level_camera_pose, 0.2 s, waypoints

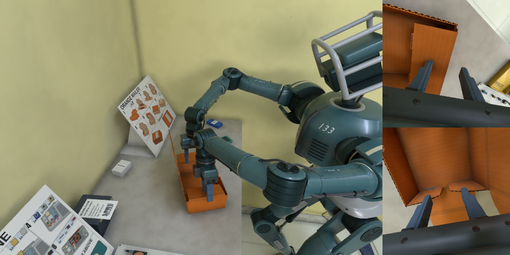R 1 665 803, 0 100 -6, -98 -2 -20, 54. L 45 655 605, 4 97 -22, 21 -22 -95, 50. Base. Camera 742, -1 53 85, 100 2 0
R500666451500600494402498480054 L511664401504597478521478405050 B500500500

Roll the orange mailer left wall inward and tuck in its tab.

R500670451501600495402500480054 L511664401505597478521477405050
